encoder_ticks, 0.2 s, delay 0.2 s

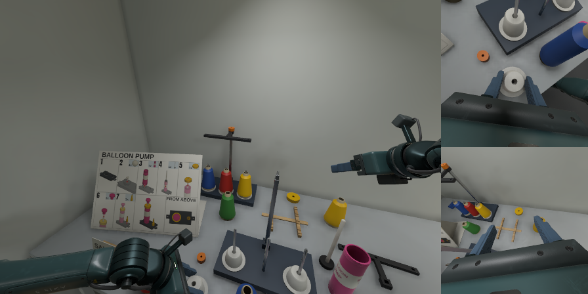R joints 15 74 10 123 -118 74 30, 485 -401 316, 79 0 -61, -1 -100 0, 80. L joints 67 44 -93 121 -122 50 13, 380 36 57, 20 -51 -84, -94 -35 0, 45. Torso joints 397. Base. Head -5 24. Camera 121 -8 559, 91 -8 -41, -9 -100 0
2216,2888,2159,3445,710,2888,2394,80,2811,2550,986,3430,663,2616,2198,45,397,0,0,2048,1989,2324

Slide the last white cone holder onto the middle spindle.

2217,2888,2158,3444,711,2887,2394,80,2851,2473,1030,3513,505,2741,2410,35,396,0,0,2048,1989,2324
